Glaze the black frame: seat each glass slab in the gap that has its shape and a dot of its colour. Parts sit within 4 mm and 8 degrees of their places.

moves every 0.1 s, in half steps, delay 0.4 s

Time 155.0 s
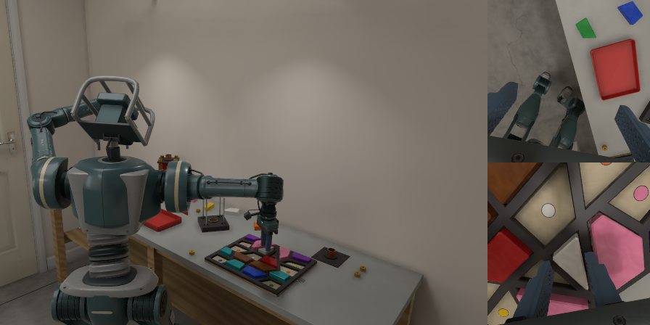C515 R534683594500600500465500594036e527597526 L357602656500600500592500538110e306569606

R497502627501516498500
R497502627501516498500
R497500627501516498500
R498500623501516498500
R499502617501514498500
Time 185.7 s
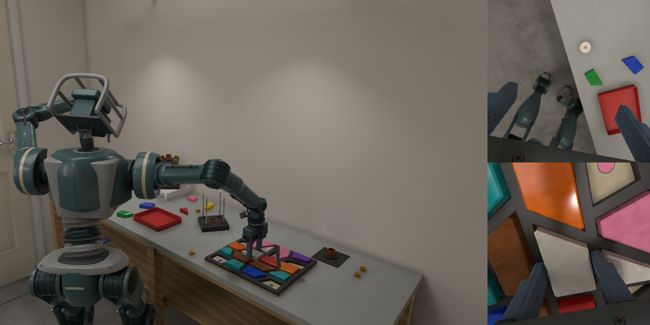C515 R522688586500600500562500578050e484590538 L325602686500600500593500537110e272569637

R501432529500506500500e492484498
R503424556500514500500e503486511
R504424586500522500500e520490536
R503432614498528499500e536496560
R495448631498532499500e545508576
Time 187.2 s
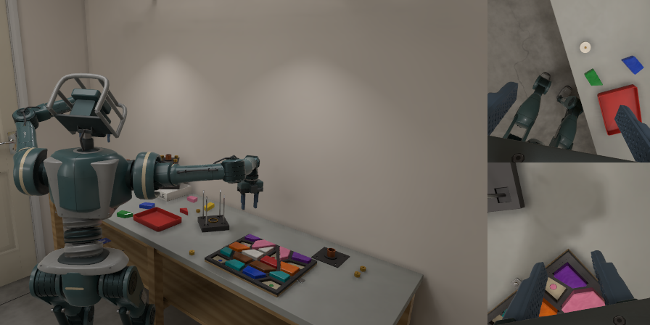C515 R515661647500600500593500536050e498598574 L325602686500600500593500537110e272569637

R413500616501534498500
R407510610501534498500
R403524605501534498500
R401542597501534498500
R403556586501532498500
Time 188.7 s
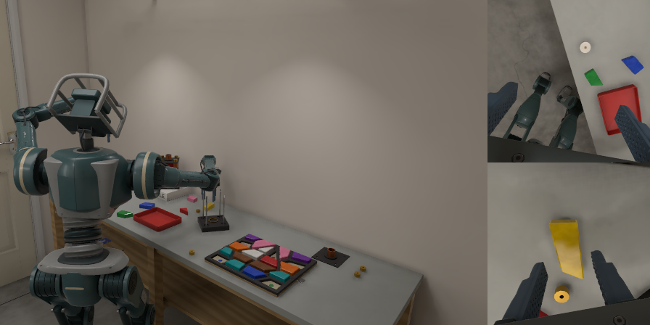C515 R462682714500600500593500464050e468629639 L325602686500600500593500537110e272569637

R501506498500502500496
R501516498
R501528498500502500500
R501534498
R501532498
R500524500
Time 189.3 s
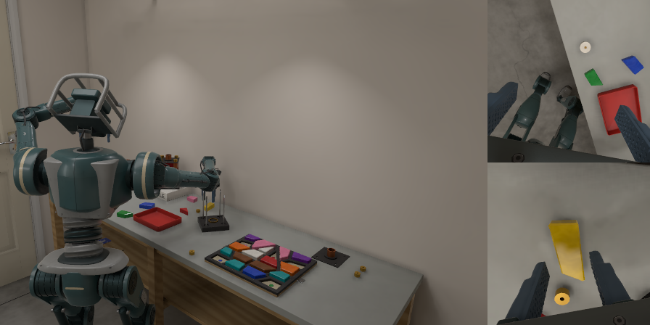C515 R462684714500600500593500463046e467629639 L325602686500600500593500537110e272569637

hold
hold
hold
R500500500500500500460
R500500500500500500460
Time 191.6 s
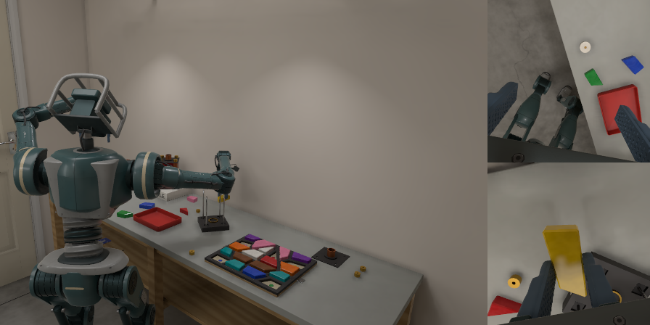C515 R485669692500600500578500437031e486624620 L325602686500600500593500537110e272569637

R604500409500536500500
R601500407498536499500
R600498404498536499500
R597498402500536500500
R593498397500538500500
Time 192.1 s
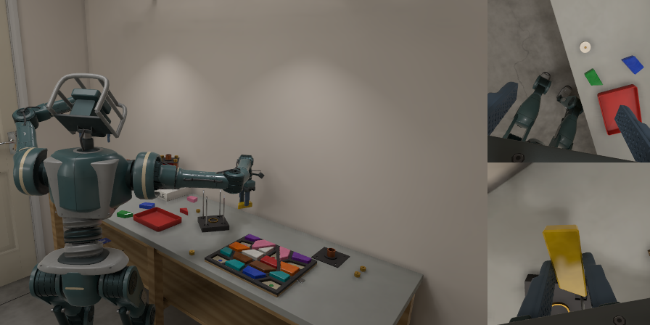C515 R513668669500600500553500415031e497615597 L325602686500600500593500537110e272569637

R589498393500538500500
R581498390500536500500
R575498384498536499500e493470458
R567498379498536499500
R556498377500536500500
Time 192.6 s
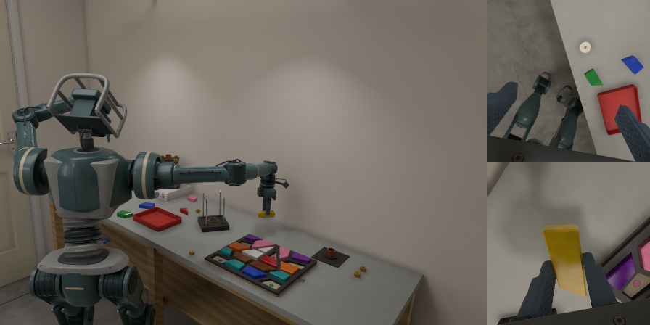C515 R538668643500600500523500403031e499602581 L325602686500600500593500537110e272569637

R549498373498536499500
R537504370498536499500
R528514369500536500500
R518530375500534500500
R510544384498532499500e494510464
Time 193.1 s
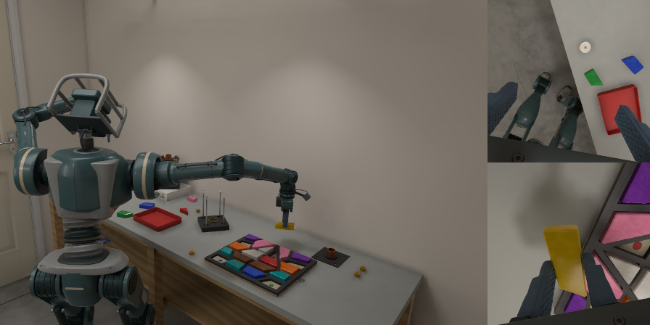C515 R555668612500600500490500400031e497593570 L325602686500600500593500537110e272569637

R502554408498526499500
R498554433498518499500
R498544461497510501500
R500528481
R500514496
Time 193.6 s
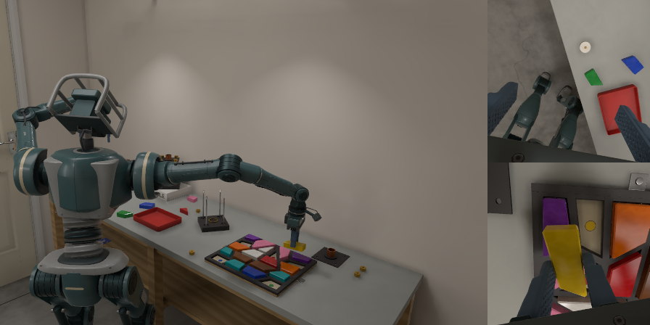C515 R561674582500600500463500407031e494591561 L325602686500600500593500537110e272569637

R498504499500500500500
hold
hold
R500502500
R498508499
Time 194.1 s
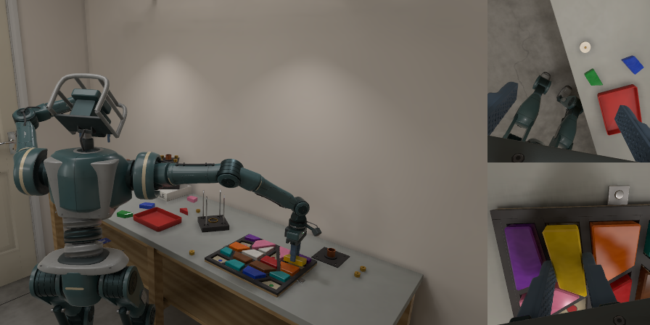C515 R561684573500600500454500411031e495596559 L325602686500600500593500537110e272569637

R500514500
R500518500
R499516502
R499512502
R500506500
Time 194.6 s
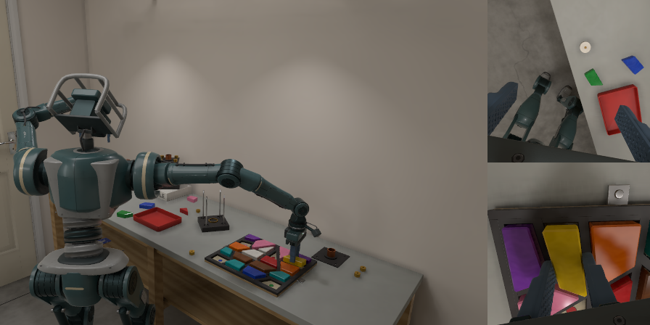C515 R561685572500600500454500411031e495596559 L325602686500600500593500537110e272569637

hold
hold
hold
R500500500500500500510 L495500497
R500500500500500500504 L487500490
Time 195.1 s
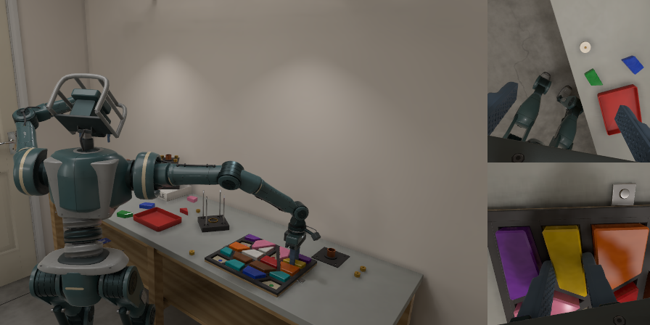C515 R561688572500600500454500411031e496598560 L325602686500600500593500537110e272569637

R500492500 L469500474500496500500
R497480501 L449500457500494500500
R495464501 L423500439500492500500
R488456504500496500500 L406500427500492500500e415508425
R470458515502486501500 L402500422500490500500e416506411
R450464528502474501500 L407500422498490499500e425518415
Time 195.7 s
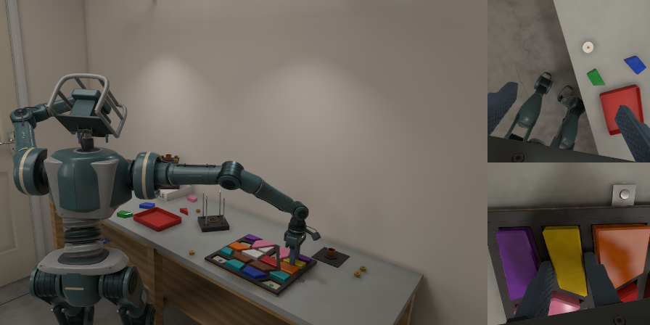C515 R561688572500600500454500411035e495598560 L322602684500600500593500538110e269569635

R430478542500464500500 L422500436497492501500
R415492551500456500500 L442500453
R408500554502454501500e477460477 L466500472499498502500
R409500553501456503500e481470481 L483500485500498500500
R426500544502464501500
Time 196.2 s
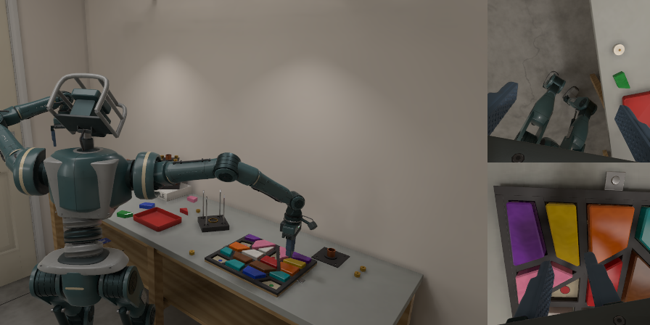C515 R555678576500600500463500407035e492588555 L299602666500600501589499545110e248572616

R444502534502472501500
R467500520501482503500
R483500508499492502500
R495500501500498500500 L500500500
hold
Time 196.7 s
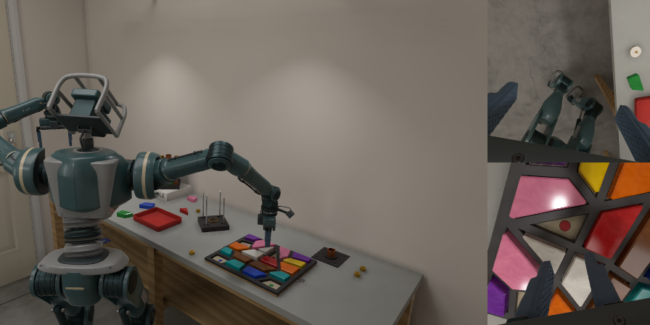C515 R533676589501600500501500400035e486577550 L290602659500600500588499548110e242577609

hold
B500500499
B502503491
B505507476
B508513459
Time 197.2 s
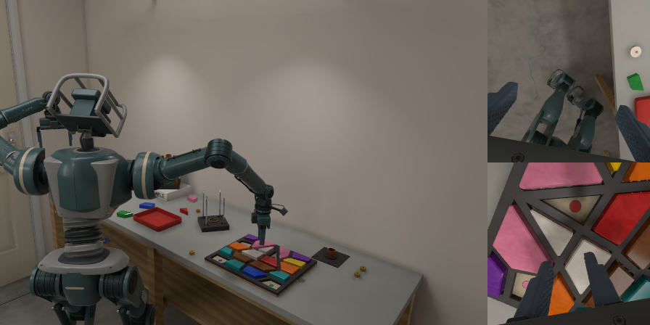C515 R529677591500600500509500400035e485576550 L290602659500600500588500548110e242577609

B511518445
B514521435
B515522430
B515522430
B514520435
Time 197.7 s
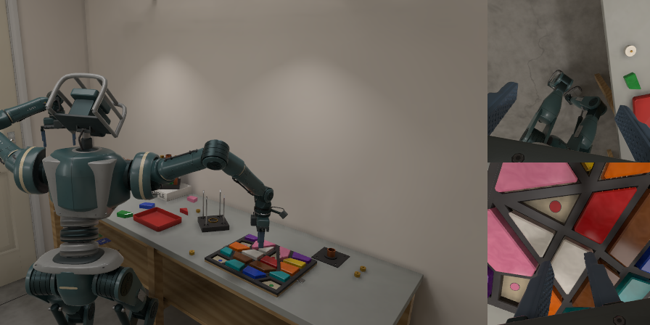C515 R527677583500600500503500400035e481576544 L294602665500600500591500542110e242577618

B512517445
B508512459
B505507475
hold
hold
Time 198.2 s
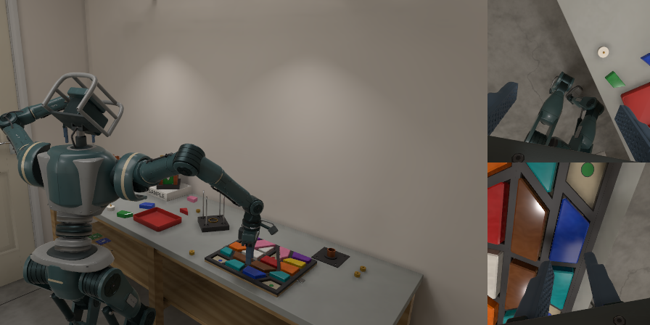C515 R515676551500600500478500402035e461576524 L309602687500600500598500519110e247577654

B499498506
B498495515
B498495516
hold
hold
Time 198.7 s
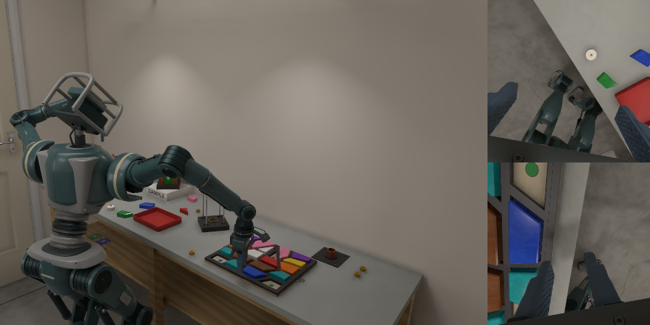C515 R510677541500600500470500404035e454576519 L315602694500600500599500511110e251577666

hold
hold
hold
hold
hold
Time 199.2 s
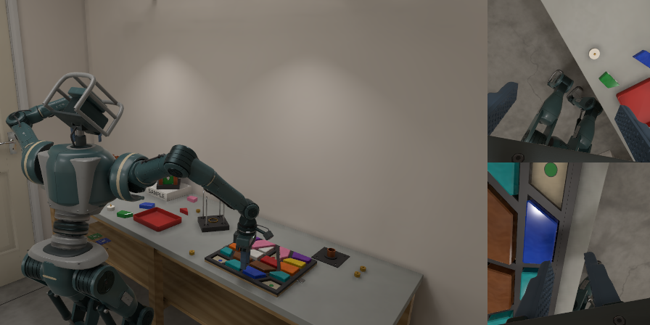C515 R512677545500600500474500404035e457576521 L313602691500600500599500514110e250577661

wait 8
B499499503
B499498507
B498497509
B499497508
R499500502500500500519 B501501498
R494500506
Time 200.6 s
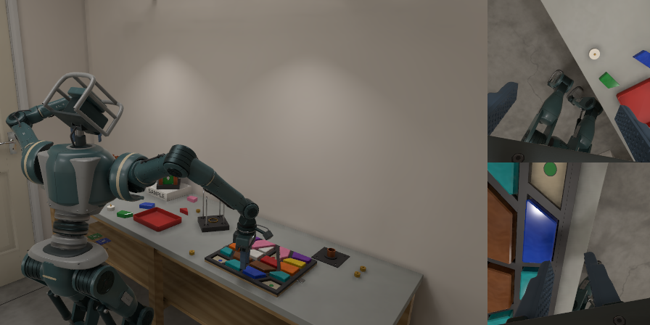C515 R512677545500600500474500404035e457576521 L312602691500600500599500514110e250577661

R486498515
R471500536
R453502558
R433500583500498500500
R418498600e506476525
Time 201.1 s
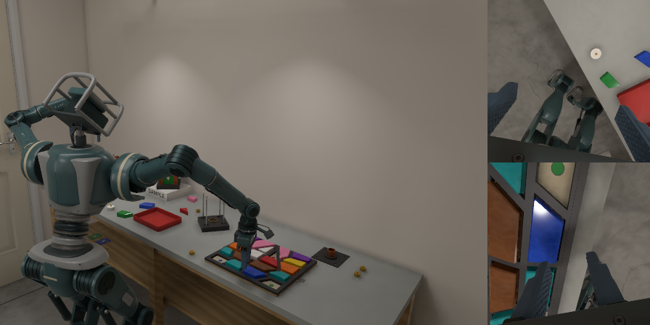C515 R513677547500600500475500403044e458576522 L312602691500600500599500515110e249577660

R411500607
R410500609
R409500611499498502500
R409500611e540520538
R409502611e550542537
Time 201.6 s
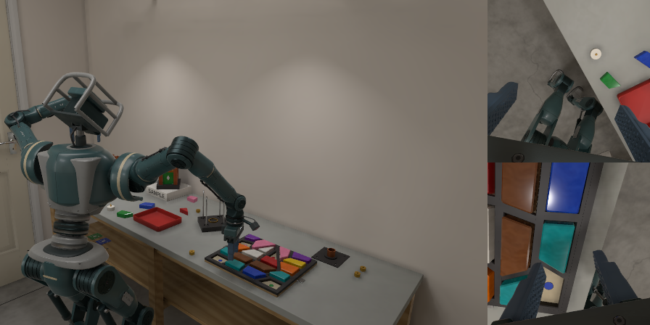C515 R501677561500600500476500403054e459570527 L312602691500600500599500515110e249576660

R412502610502498501500e559566541
R412502610
R413502609500498500500
R419502598500498500500
R430500588
